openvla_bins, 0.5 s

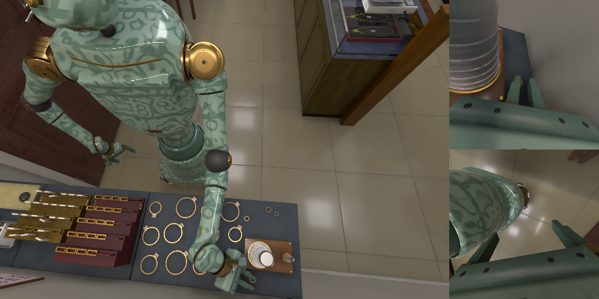R -591 40 1213, 27 31 91, -86 51 9, 110. L 85 433 660, 70 63 35, -38 73 -56, 16. Base. Camera 1650, -4 -40 -92

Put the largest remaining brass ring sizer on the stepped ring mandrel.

128 128 128 128 128 128 255 103 127 129 128 128 128 38 128 128 128
